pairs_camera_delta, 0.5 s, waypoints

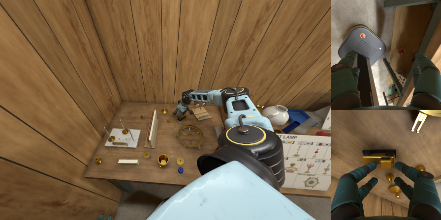R 115 30 886, -16 56 81, -74 47 -47, 35, tips 18 -26 131, 19 26 131, -19 26 131, -19 -26 131. L -254 511 430, 21 42 89, 4 -91 42, 112, tips 19 66 131, 19 -66 131, -19 -66 131, -19 66 131. Base. Head -42 45. Camera 1458, 0 -71 -71

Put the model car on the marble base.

R: position x=+0 y=+3 z=+3 rotation rx=+0.1 ry=+0.2 rz=+0.1 grip=-14 thumb thumb_x=+0 thumb_y=+9 thumb_z=+0 index index_x=+0 index_y=-9 index_z=+0 middle middle_x=+0 middle_y=-9 middle_z=+0 ring ring_x=+0 ring_y=+8 ring_z=+0 | L: position x=+0 y=+0 z=+0 rotation rx=+0.0 ry=+0.1 rz=-0.1 | base forward=+0 left=+0 turn_left=+0.0
